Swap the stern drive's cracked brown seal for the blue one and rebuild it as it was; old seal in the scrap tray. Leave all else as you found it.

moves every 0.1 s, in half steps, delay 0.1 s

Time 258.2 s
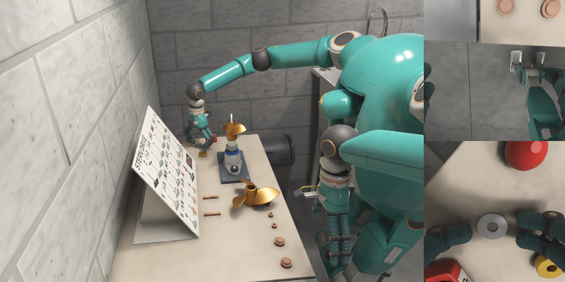C528 R481661542500600500580500441041t500470629i512528631m488528631e547581571 L560633387501600500495500600126t500575645i512426647m488426647e602556328

R498508501
R500508500
R500508500
R500500500
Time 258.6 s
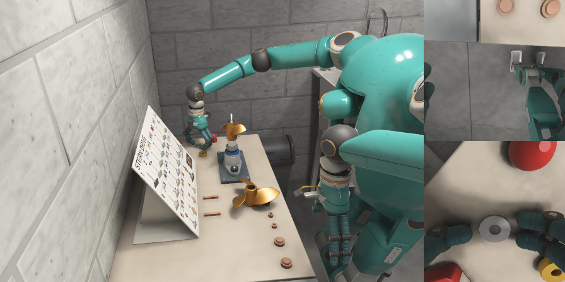C528 R481662543500600500580500440041t500470629i512528630m488528630e547582570 L560633387501600500495500600126t500575645i512426647m488426647e602556328

hold
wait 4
Rt500506500i500495500m500495500
Rt500509500i500491500m500492500
Rt500502500i500498500m500499500
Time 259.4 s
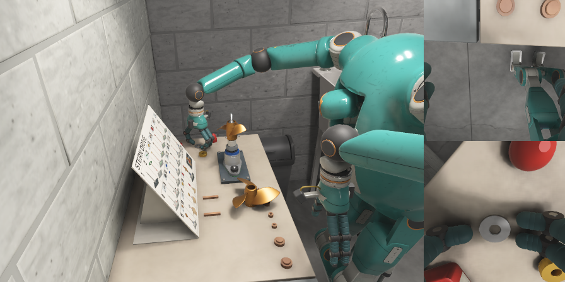C528 R481662543500600500580500440039t500472629i512528631m488527630e547582570 L560633387501600500495500600126t500575645i512426647m488426647e602556328

Rt500503499i500498499m500498499
Rt500503498i500498499m500497499
Rt500502500i500495500m500495500
Rt500502501m500496501
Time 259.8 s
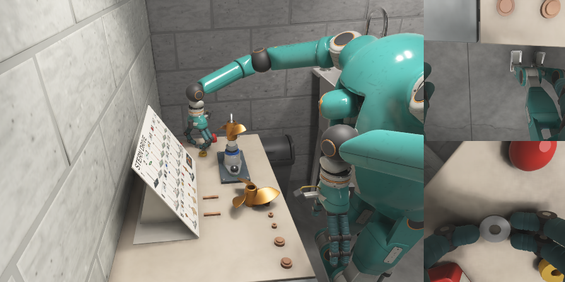C528 R481662543500600500580500440027t500478628i512522630m488522630e547582570 L560633387501600500495500600126t500575645i512426647m488426647e602556328

Rt500502501i500496501m500496501
Rt500503500
Rt500500499i500500499m500499499
R500504500t500502498i500498498m500498498
Rt500504498i500497498m500496498
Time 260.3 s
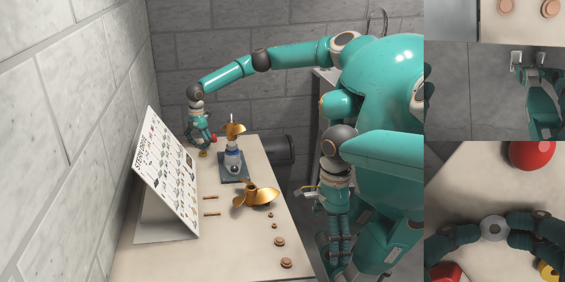C528 R481662543500600500580500440024t500479630i512519631m488520631e547582571 L560633387501600500495500600126t500575645i512426647m488426647e602556328

Rt500504498
Rt500505498i500496499m500495498
R500504500
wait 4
R500502500
hold
hold
R500492500
R500478500
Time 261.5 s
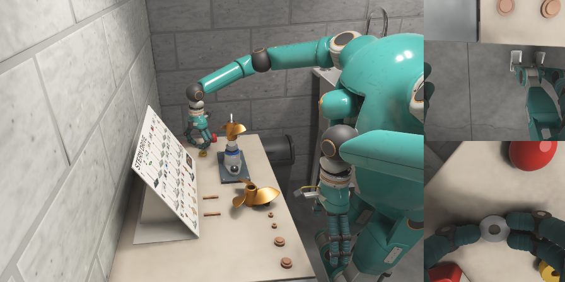C528 R481662543500600500580500440024t500478629i512519630m488519630e547582570 L560633387501600500495500600126t500575645i512426647m488426647e602556328

R500462500
R500450500500498500500
R500432500
R500412500499498498500
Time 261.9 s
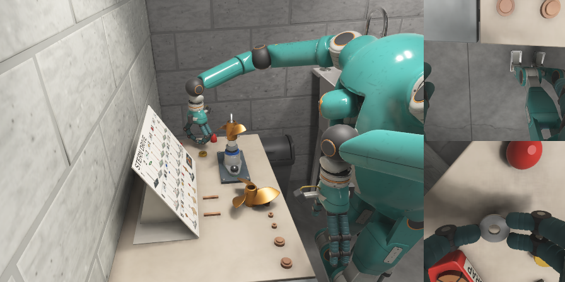C528 R481656543500600500580500441024t500478629i512519630m488519630e548579572 L560633387501600500495500600126t500575645i512426647m488426647e602556328

R500400500
R502400499499498498500
R505398494500498500500e503448508
R510398487500498500500e504446505
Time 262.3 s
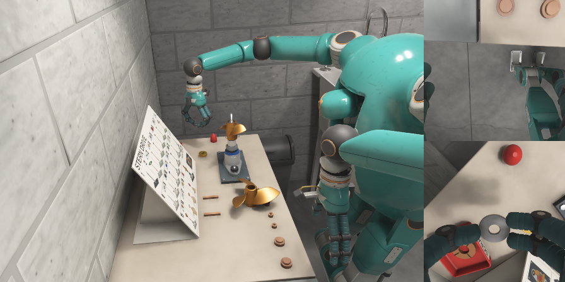C528 R481638543500600500581500442024t500478629i512519630m488519630e548570575 L560633387501600500495500600126t500575645i512426647m488426647e602556328

R521404474500496500500
R530414463
R540428447499496498500
R548440437
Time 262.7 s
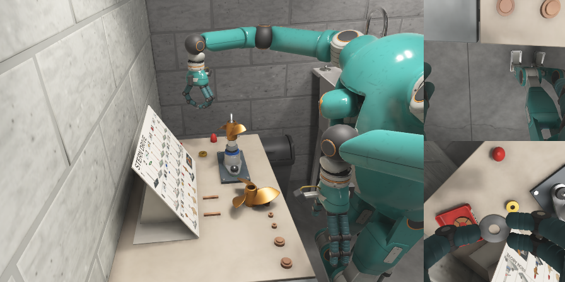C528 R485614537500600500583500444024t500478629i512519630m488519630e549560576 L560633387501600500495500600126t500575645i512426647m488426647e602556328

R555460426
R560478420502498499500
R562494419500496497500e490492487
R562502419e488494484
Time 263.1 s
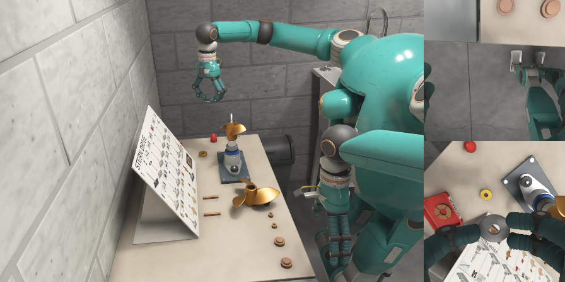C528 R497605523500600500584500445024t500478629i512519630m488519630e549556575 L560633387501600500495500600126t500575645i512426647m488426647e602556328

R560506423499498498500
R554508429
R541508444
R528506461
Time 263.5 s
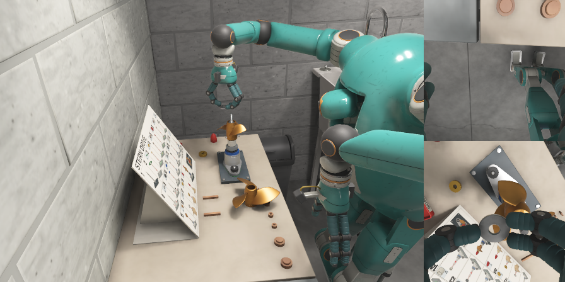C528 R509605506500600500585500447024t500478629i512519630m488519630e546556571 L560633387501600500495500600126t500575645i512426647m488426647e602556328

R516502481
R505500494
hold
hold
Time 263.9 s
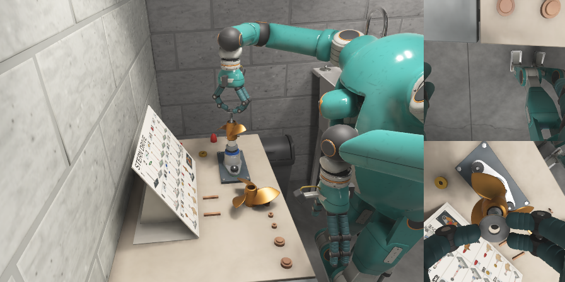C528 R513606501501600500585500447024t500478629i512519630m488519630e544556568 L560633387501600500495500600126t500575645i512426647m488426647e602556328

R500508500500498500500
R500516500
R500518500
R500516500
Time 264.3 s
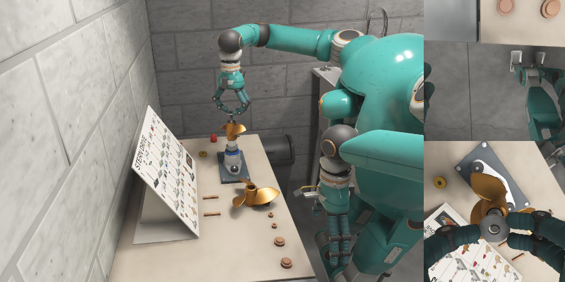C528 R513608501501600500585499447024t500478629i512519630m488519630e544557568 L560633387501600500495500600126t500575645i512426647m488426647e602556328

R500522500
R500530500
R500530500
R500526500
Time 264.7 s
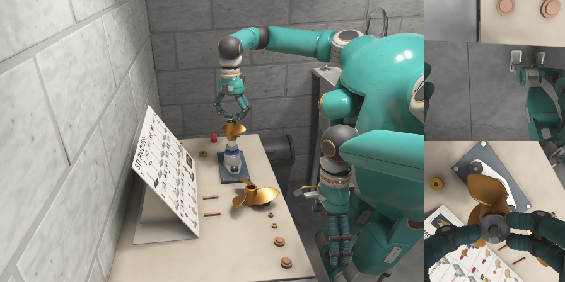C528 R513613501501600500585499447023t500478629i512519630m488519630e544559568 L560633387501600500495500600126t500575645i512426647m488426647e602556328

R500514500
hold
hold
hold
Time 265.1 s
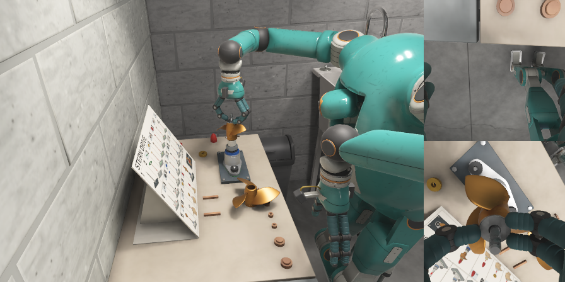C528 R513616501500600500585500447023t500479629i512518630m488519630e544561569 L560633387501600500495500600126t500575645i512426647m488426647e602556328

Rt500503499i500498500m500498500
Rt500500501i500499500m500499500
Rt500498500i500502500m500501500
Rt500497500i500503500m500503500
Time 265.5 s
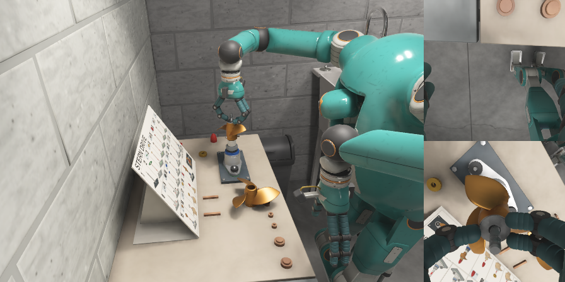C528 R513616501500600500585500447023t500478629i512518630m488519630e544561569 L560633387501600500495500600126t500575645i512426647m488426647e602556328

Rt500495500i500505500m500505500
Rt500492500i500509500m500510500
Ri500509500m500511500
Rm500507500
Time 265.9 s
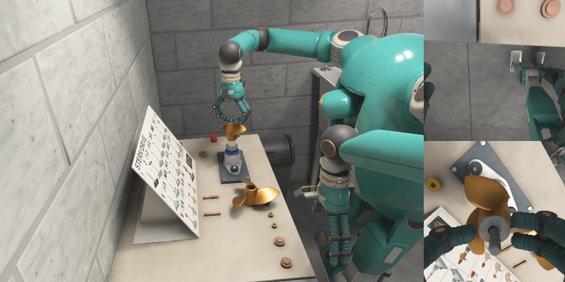C528 R513616501501600500585499447036t500472629i512525630m488526630e544561569 L560633387501600500495500600126t500575645i512426647m488426647e602556328

Rm500503500
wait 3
R500498500
hold
R500492500
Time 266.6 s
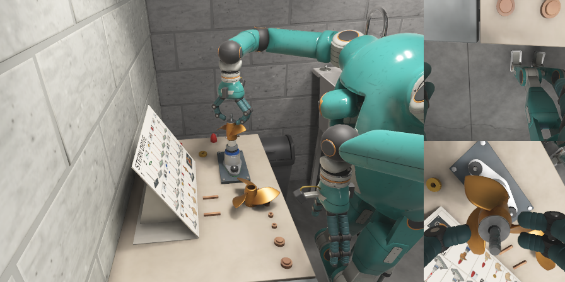C528 R513616501501600500585499447044t500469629i512530630m488530630e544561569 L560633387501600500495500600126t500575645i512426647m488426647e602556328

R500480500
R500464500
R500452500
R501450502e503470500
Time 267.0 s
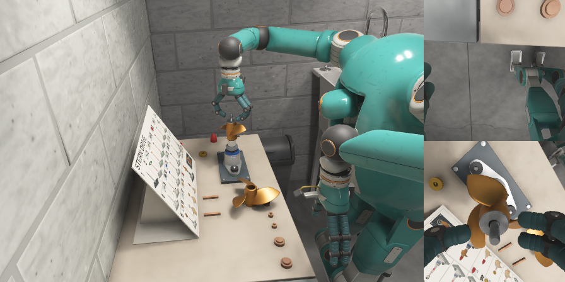C528 R513612501501600500585500447044t500469629i512530630m488530630e544559568 L560633387501600500495500600126t500575645i512426647m488426647e602556328

R501456502
R500470500
hold
hold
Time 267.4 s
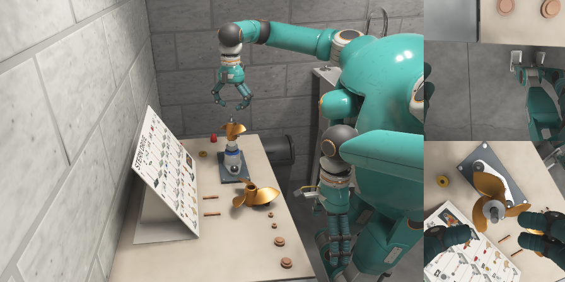C528 R514602501500600500585500447044t500469629i512530630m488530630e544554568 L560633387501600500495500600126t500575645i512426647m488426647e602556328

hold
R500500500t500498502i500502502m500501502
Rt500490510i500511510m500511510
Rt500476516i500527516m500527516
Rt500463514i500533514m500533514
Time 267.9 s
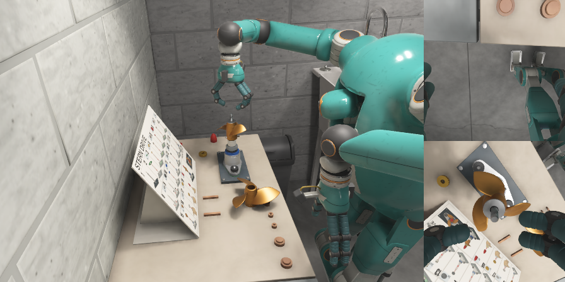C528 R513602501501600500585499447050t500466633i512533634m488533634e544554568 L560633387501600500495500600126t500575645i512426647m488426647e602556328

Rt500471507i500528507m500527507
Rt500481500
Rt500491499i500509499m500509499
Ri500505499
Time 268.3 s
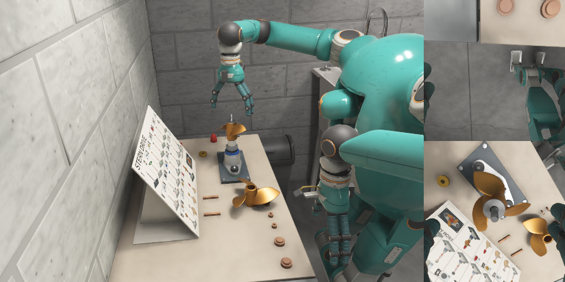C528 R513602501501600500585499447122t500430647i512569648m488569647e544554568 L560633387501600500495500600126t500575645i512426647m488426647e602556328

hold
R492500506500498500500t500511500i500492500m500491500
R479500518500494500500t500512500i500489500m500488500
R466502531500490500500t500510499i500489500m500489500
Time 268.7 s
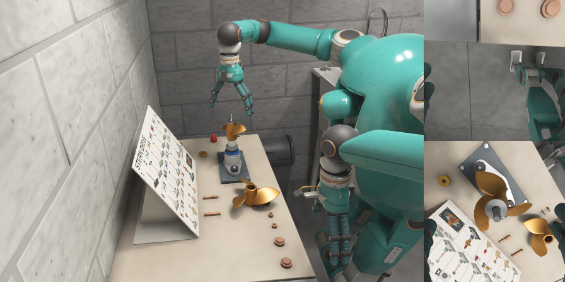C528 R512602502501600500586499448120t500431647i512568647m488568647e544554568 L560633387501600500495500600126t500575645i512426647m488426647e602556328

R454504539498486501500t500508499i500490499m500490499
R450508543498484501500t500507499i500490499m500489499
R450514543501482502500t500506500i500490500m500489500
R452522539501480502500t500506500i500489500m500487500
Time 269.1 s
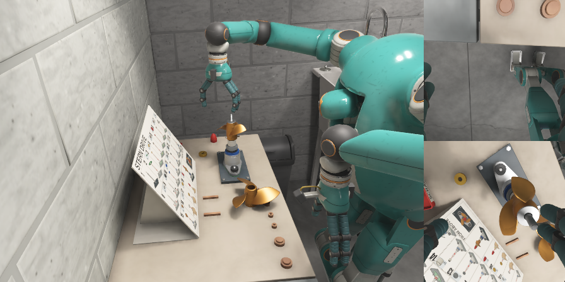C528 R503604510501600499591499458095t500442646i512555647m488553646e546555570 L560633387501600500495500600126t500575645i512426647m488426647e602556328

R453530538501480502500t500507500i500488500m500487500
R456540535501478502500t500508500i500489500m500488500
R463546530501478502500t500508500i500488500m500488500
R469552526501480502500t500509500i500488500m500488500
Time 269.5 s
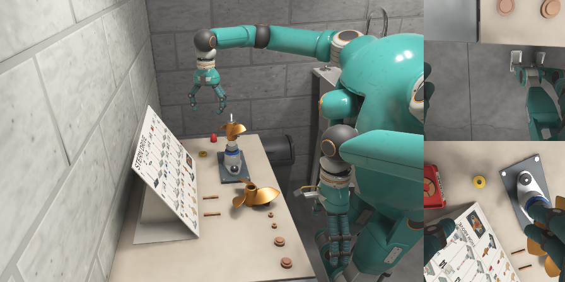C528 R494609517500600499596500470076t500449646i512543647m488541646e545559571 L560633387501600500495500600126t500575645i512426647m488426647e602556328

R474558522501480502500t500509500i500488500m500495500
R481562514500480500500t500509500i500495500m500495500e499522498
R486564511500480500500t500511500i500495500m500496500
R489564508501482502500t500512500
